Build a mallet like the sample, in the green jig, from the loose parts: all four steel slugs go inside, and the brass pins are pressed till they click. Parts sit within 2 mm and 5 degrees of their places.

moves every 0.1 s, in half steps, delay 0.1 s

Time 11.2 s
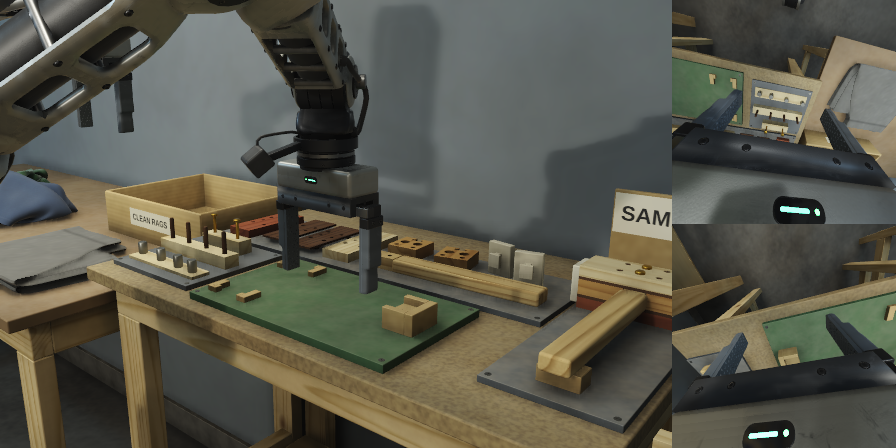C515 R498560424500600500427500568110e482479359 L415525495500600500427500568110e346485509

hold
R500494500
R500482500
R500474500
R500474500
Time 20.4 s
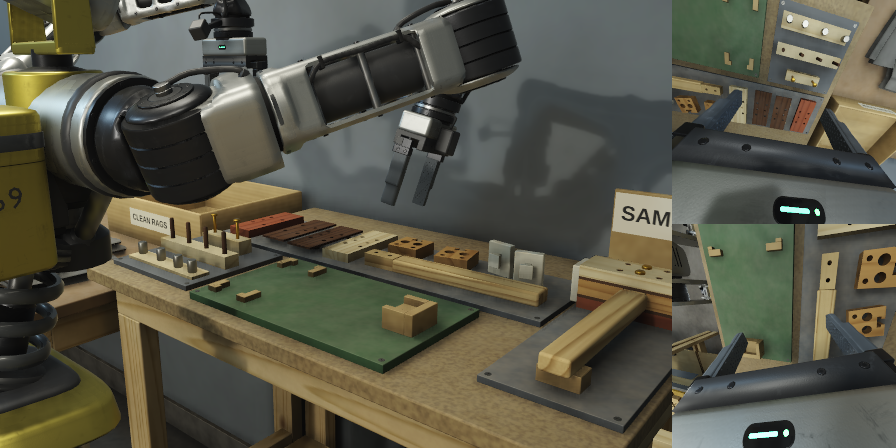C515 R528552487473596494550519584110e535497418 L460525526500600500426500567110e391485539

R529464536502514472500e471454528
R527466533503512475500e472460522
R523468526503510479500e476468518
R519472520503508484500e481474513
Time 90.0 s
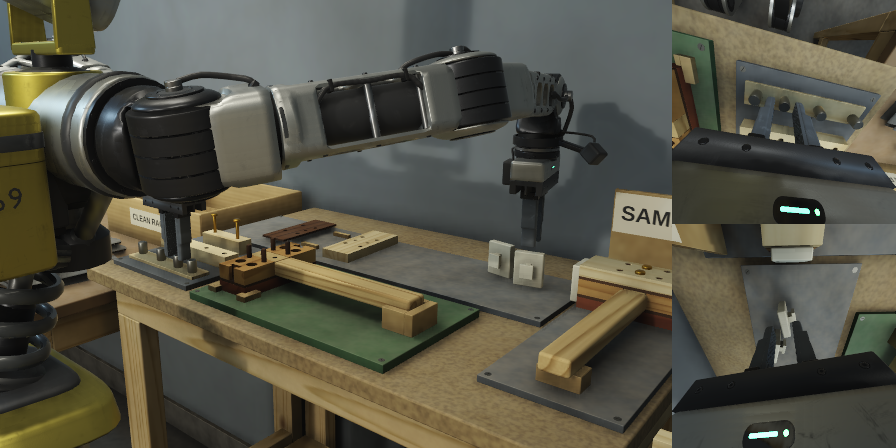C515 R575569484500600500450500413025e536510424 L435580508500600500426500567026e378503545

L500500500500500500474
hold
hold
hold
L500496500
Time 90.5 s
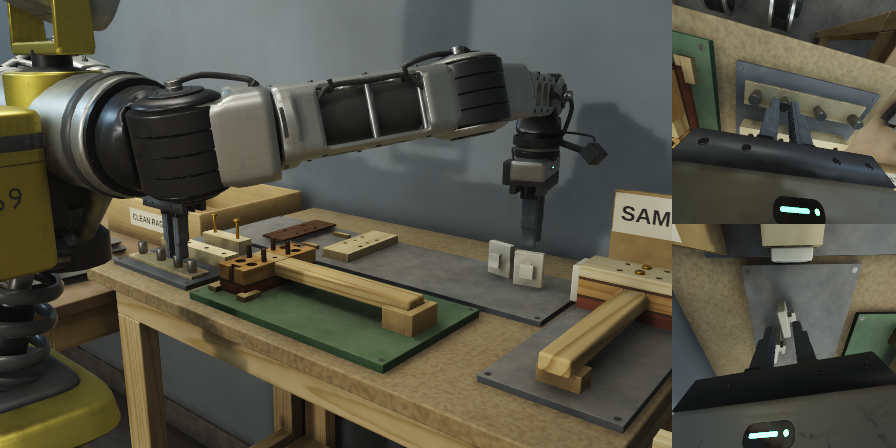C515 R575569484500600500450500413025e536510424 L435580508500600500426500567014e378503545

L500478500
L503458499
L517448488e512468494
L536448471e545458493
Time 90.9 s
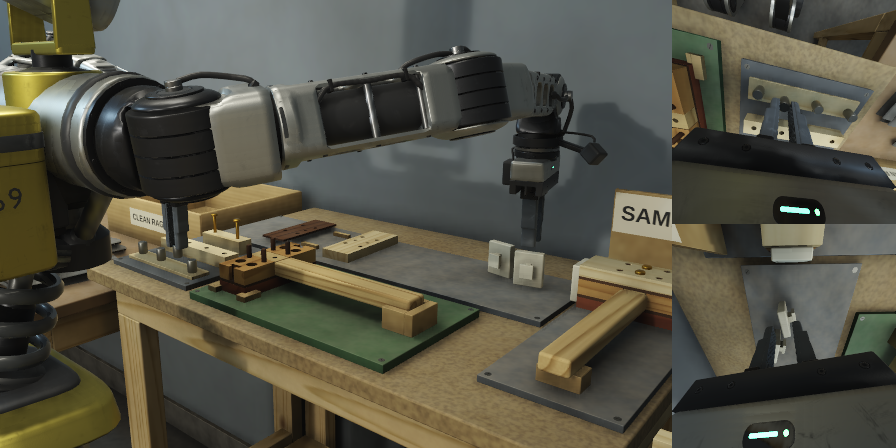C515 R575569484500600500450500413025e536510424 L436574508500600500426500567014e377501545

L567456448e591456490
L588464431e622462480
L591468428e622470471
L583472433498500499500e606476464
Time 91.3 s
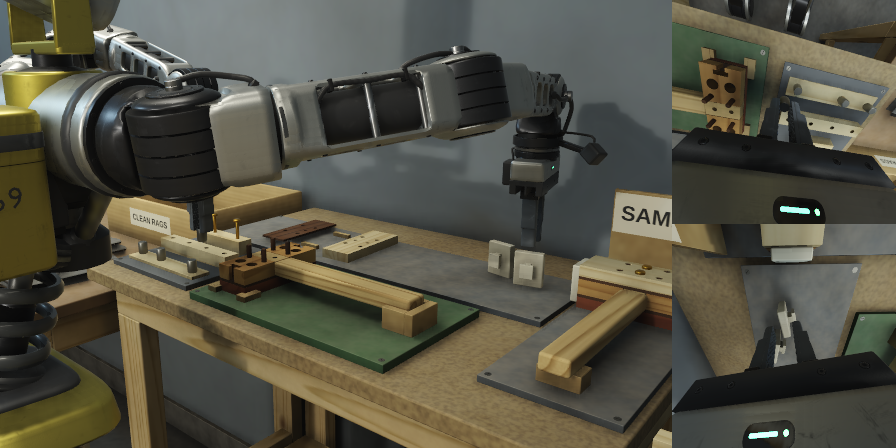C515 R575569484500600500450500413025e536510424 L450565496500600501426499567014e394492542

L578486437e596486461
L574504442e589498460
L556522456
L535528472
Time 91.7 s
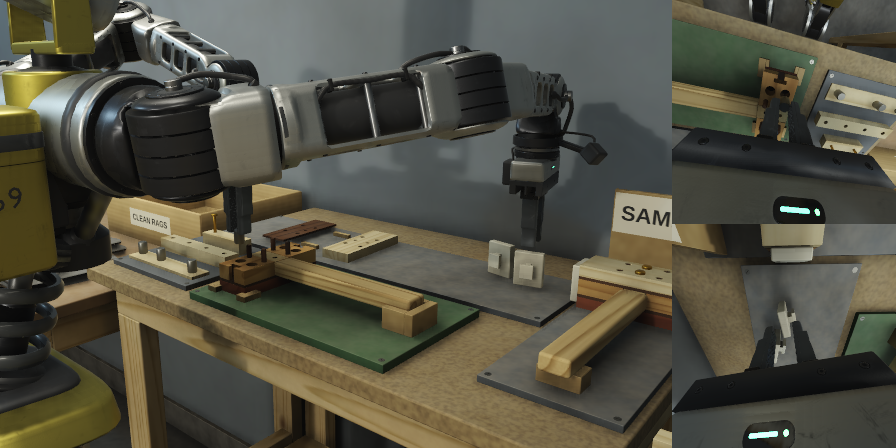C515 R575569484500600500450500413025e536510424 L467563483500600500426500567014e416489534

L517520488
hold
hold
hold
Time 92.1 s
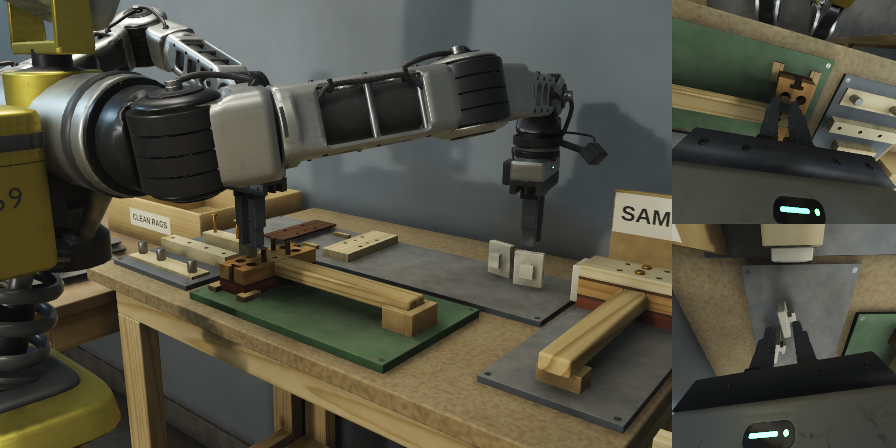C515 R575569484500600500450500413025e536510424 L470567480500600500426500567014e422491531

hold
L499504502
L499510502
L499514502
L500516500
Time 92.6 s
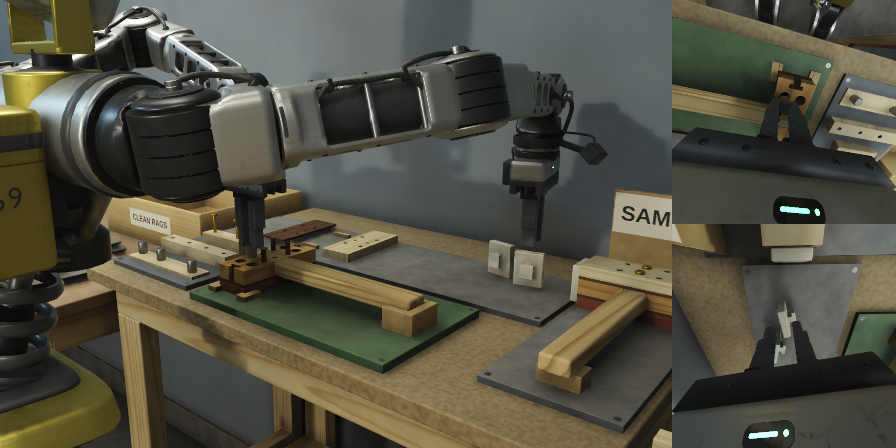C515 R575569484500600500450500413025e536510424 L470568481500600500426500567014e422492531

L500514500
L500514500
L500516500
L500518500
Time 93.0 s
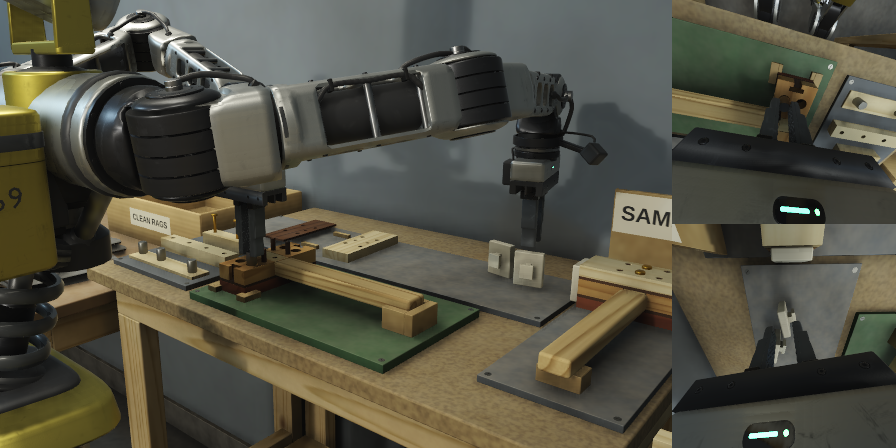C515 R575569484500600500450500413025e536510424 L470570481500600500426500567014e423493531

L500514500
L500510500
hold
hold
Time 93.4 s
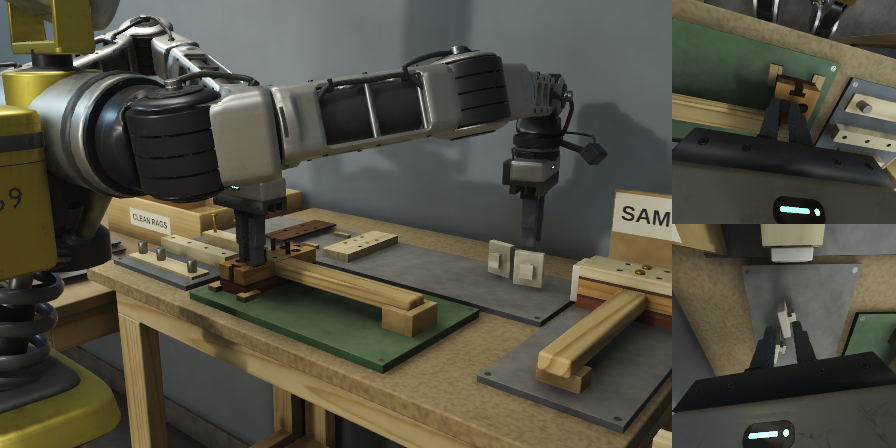C515 R575569484500600500450500413025e536510424 L470574481500600500426500567014e424495531

hold
L500500500500500500512
hold
hold
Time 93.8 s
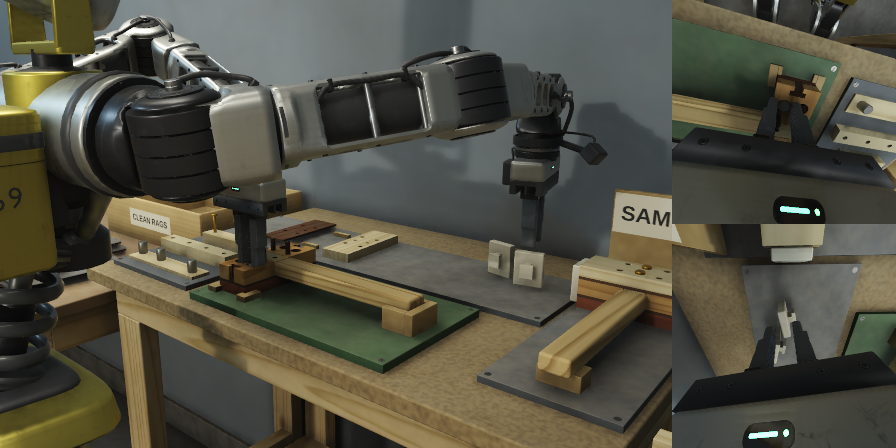C515 R575569484500600500450500413025e536510424 L470574481500600500426500567026e424495531

hold
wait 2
L500478500
L496458503
L480454515
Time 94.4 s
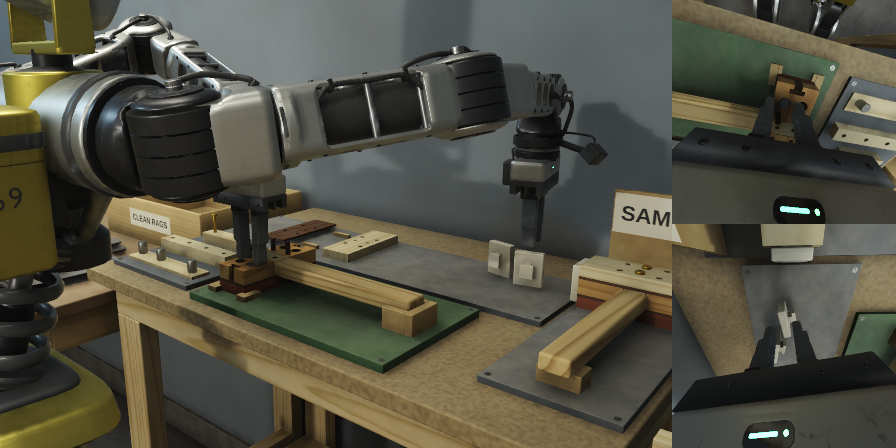C515 R575569484500600500450500413025e536510424 L470571481500600500426500567026e424494531

L459464531
L432482550e418486534
L415500564e394494541
L412514565
